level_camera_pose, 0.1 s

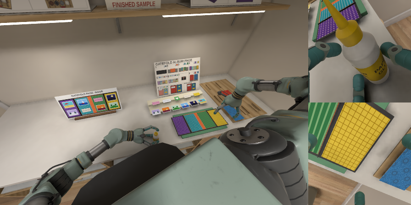R 500 594 438, 0 100 0, 98 0 22, 124, tips 0 -70 147, 60 35 146, -60 35 146. L 9 641 275, 91 38 17, 21 -6 -97, 58, tips 0 40 147, 32 -18 147, -28 -18 146. Base. Head -29 49. Camera 685, 0 75 66, 100 0 0
R625649360500600500598500522124t500500500i500500500m500500500 L502660319591538517521494403058t500500500i500500500m500500500 B500500500 E500500

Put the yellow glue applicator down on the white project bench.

L502660319591538517521494403089t500511500i512493500m477490500
